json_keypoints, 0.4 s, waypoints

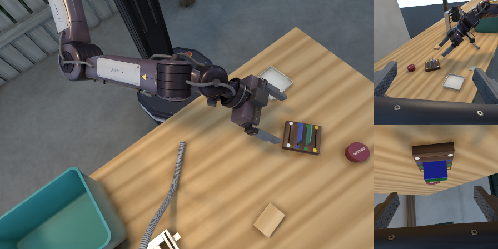R 719 -107 110, 67 43 -60, -54 84 1, 109. L 511 286 324, 49 -85 -21, -86 -43 -28, 110. Camera 809 -380 682, -38 16 -91, 67 73 -15
{"right": {"points": [638.7, -158.6, 182.3, 753.7, -160.8, 109.3, 684.4, -52.5, 110.2]}, "left": {"points": [452.3, 387.2, 348.6, 455.3, 257.6, 305.8, 567.0, 313.6, 341.6]}}

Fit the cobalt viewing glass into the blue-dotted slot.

{"right": {"points": [626.3, -166.7, 200.7, 741.2, -169.7, 127.0, 670.9, -60.4, 127.6]}, "left": {"points": [452.4, 387.5, 348.8, 455.5, 258.0, 305.8, 567.2, 314.0, 341.8]}}
